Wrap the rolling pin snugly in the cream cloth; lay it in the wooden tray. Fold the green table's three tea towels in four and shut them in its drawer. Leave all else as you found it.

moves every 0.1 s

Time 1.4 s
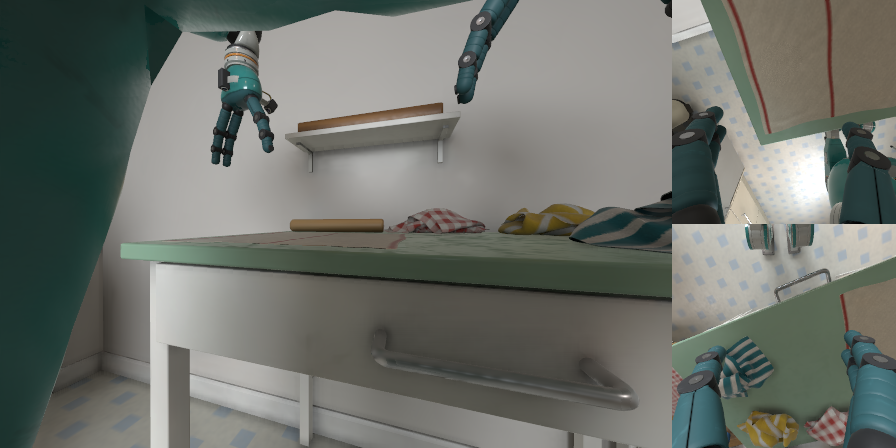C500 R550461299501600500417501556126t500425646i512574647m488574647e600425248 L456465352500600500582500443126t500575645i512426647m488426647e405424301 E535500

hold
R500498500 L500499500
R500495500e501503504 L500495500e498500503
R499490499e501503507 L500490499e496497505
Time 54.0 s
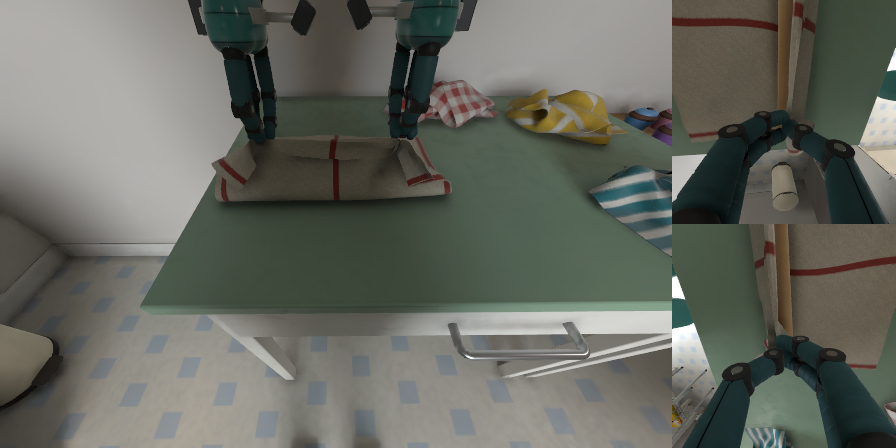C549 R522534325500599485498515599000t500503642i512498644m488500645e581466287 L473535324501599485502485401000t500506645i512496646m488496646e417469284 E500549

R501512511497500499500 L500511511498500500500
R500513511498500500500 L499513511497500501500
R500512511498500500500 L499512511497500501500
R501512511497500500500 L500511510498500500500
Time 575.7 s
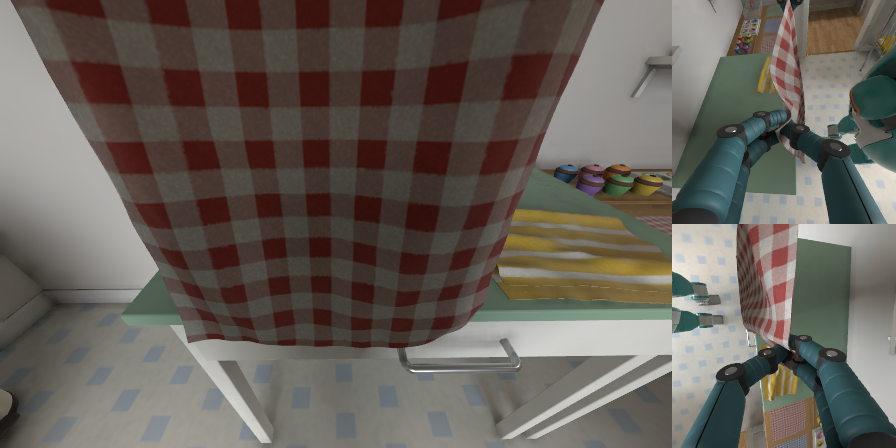C535 R532450289480592532499467594000t500496644i512503648m488500647e612415247 L466450288574566511502515401000t500504645i512495647m488496647e372436234 E500535

R500509484497500502500 L499509484499500500500
R500513490498500501500 L500512489
R500517496 L500516495
R500519498 L500519499e498500495
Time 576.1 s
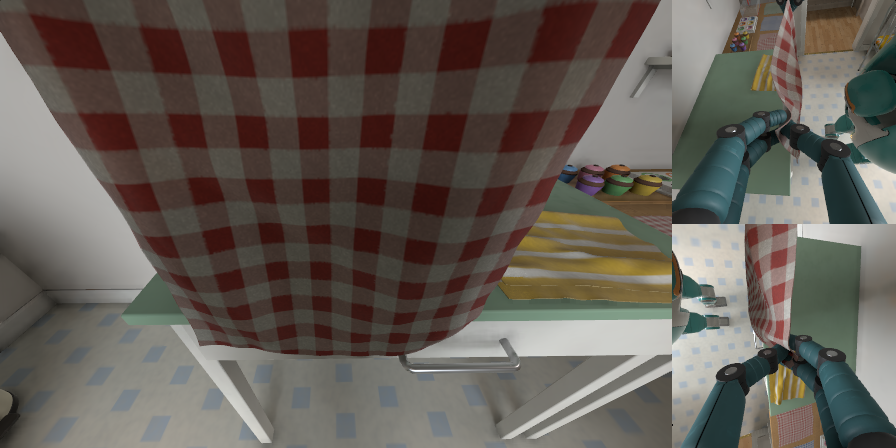C535 R532456285479593530499469595000t500496644i512503648m488500647e614417246 L466456284574566511502515401000t500504645i512495647m488496647e370437230 E500535

R500518498e504504499 L500519499
R500518498e503503499 L500518498
R500517498e503502498 L500517497
R500519498e502504501 L499520498499500500500
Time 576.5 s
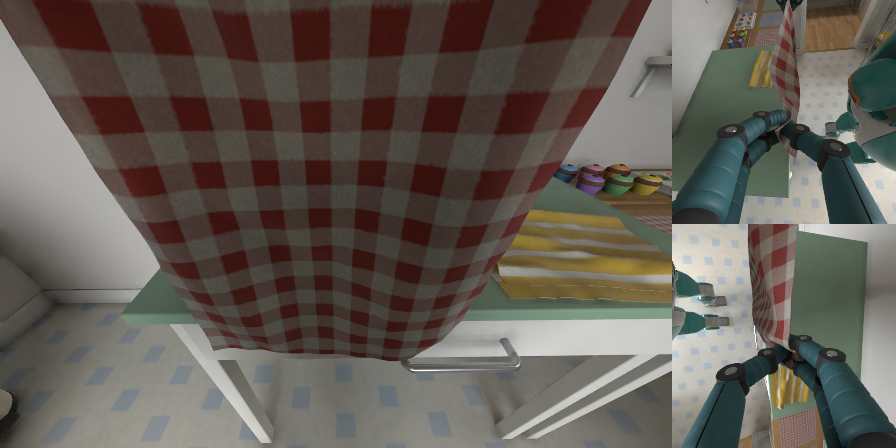C535 R532464285479593530499469595000t500496644i512503648m488500647e616418246 L466464284574566511502514401000t500504645i512495647m488496647e369437228 E500535

R500516499 L500517499
R500512504 L500512504
R500508510 L500507509
R501505512 L500505512
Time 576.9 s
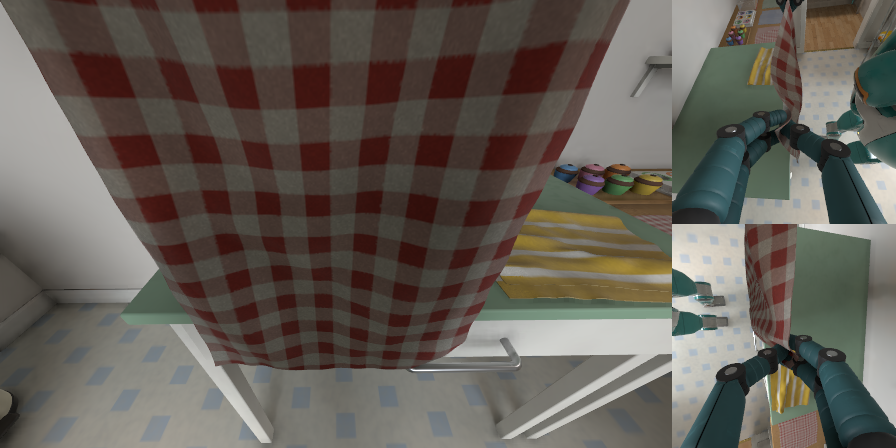C535 R532469287479593530499469595000t500496644i512503648m488500647e616420247 L466469286574566511502514401000t500504645i512495647m488496647e369438229 E500535

R501504513 L500505513
R500504512 L500504512
R499505512 L500504512
R500504517501500499500 L500504516
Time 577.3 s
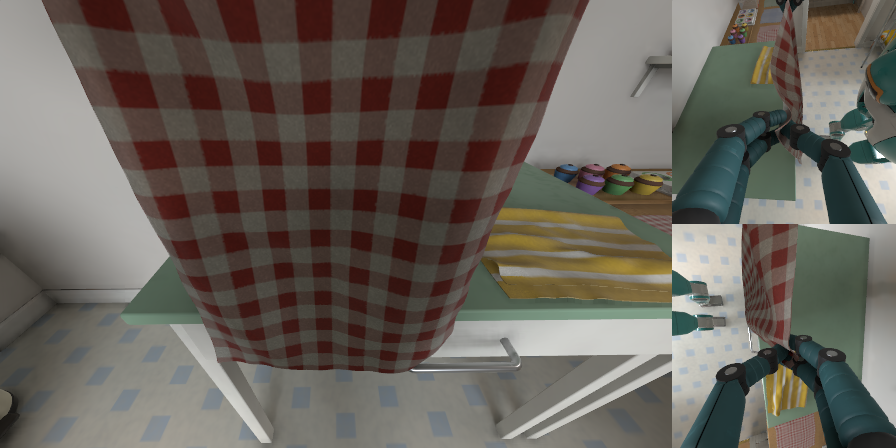C535 R532470292478593530499469595000t500496644i512503648m488500647e615421249 L466470291574566511502514401000t500504645i512495647m488496647e370440233 E500535

R500503521 L500504521501500500500
R500503523500501499500 L500504523
R500503523500501498500 L500504523
R500503522 L500503522501500500500
